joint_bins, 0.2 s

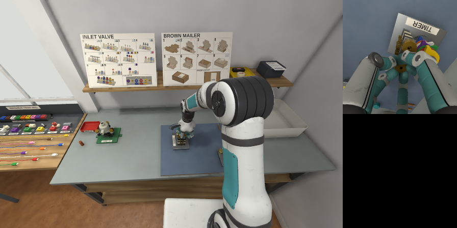R joints -12 28 109 0 43 43, 550 109 142, -1 0 -100, 86 -51 -1, 17, tips 0 -15 146, 11 -12 145, 16 8 146, -3 16 146, -14 2 145. Torso joints 758. Base. Camera 24 189 857, 71 1 -71, 2 -100 0

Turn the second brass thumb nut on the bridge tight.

128 127 129 128 126 181 1 128 128 128 129 130 128 127 129 128 125 126 128 128 124 128 128 128 128 128
